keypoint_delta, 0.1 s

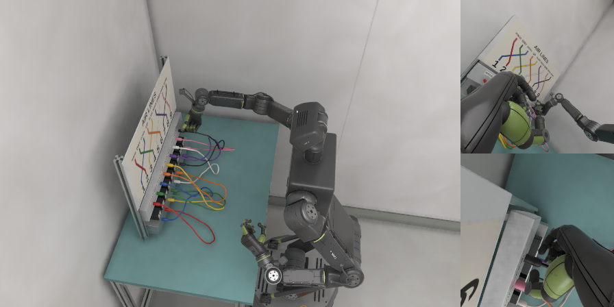R -259 1576 1451, -53 57 -63, 9 78 62, 17, tips 17 25 106, 17 69 108, 6 44 74, -10 41 66, -21 39 59. L 73 1497 901, 10 -9 99, 87 49 -5, 17, tips 17 -25 106, 17 -69 108, 6 -44 75, -10 -40 66, -21 -39 59. Base. Camera 1746, -1 77 64, 100 2 0

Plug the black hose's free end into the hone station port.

R507492516513491483508499488t500500500i500500500m500500500r500500500l500500500 L500500500504502500496498500t500500500i500500500m500500500l500500499 B500500500
